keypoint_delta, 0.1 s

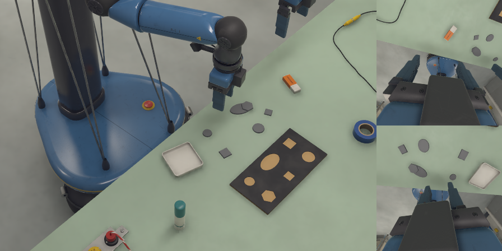R 115 1199 1017, -1 100 0, -45 -1 -90, 43. L 295 1114 1211, 0 100 0, -62 0 -79, 94. Camera 1295, 2 79 61, 100 -2 0

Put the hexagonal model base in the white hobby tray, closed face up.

R537517527499500502502501501 L500500500
